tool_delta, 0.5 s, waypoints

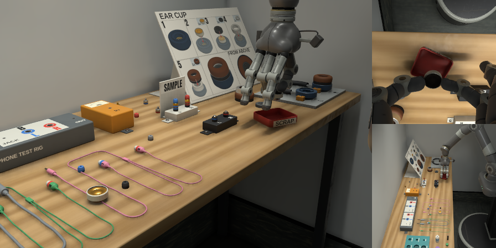R 229 246 916, -1 100 -1, -68 -1 -74, 27, tips 0 -28 158, 30 94 176, 0 22 160, -30 94 176. Camera 326, 0 34 94, 100 0 0

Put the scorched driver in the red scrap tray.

R499499520500500501485t500505498i500501500m500492496r500500500
